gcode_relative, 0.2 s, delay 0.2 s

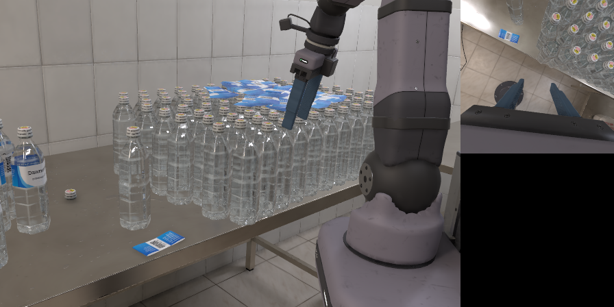R 178 -405 330, 19 -21 -96, -47 -88 10, 71. Camera 263 613 562, 6 -95 -31, -100 -7 4

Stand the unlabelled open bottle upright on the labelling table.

G91 G1 X24.1 Y-15.0 Z4.4 A-2.7 B-4.9 C-8.8 S56.2
